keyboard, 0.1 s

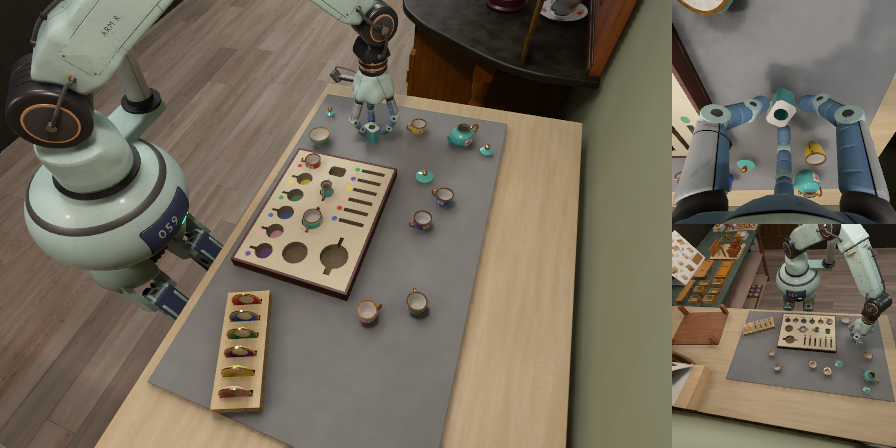R 36 630 756, -1 100 -1, 82 1 57, 39, tips 0 -27 147, 24 14 147, -23 14 147. Base. Camera 682, -7 80 60, 100 8 0

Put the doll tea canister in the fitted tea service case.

> x10 thumb 0 3 0 index -2 -1 0 middle 2 -1 0
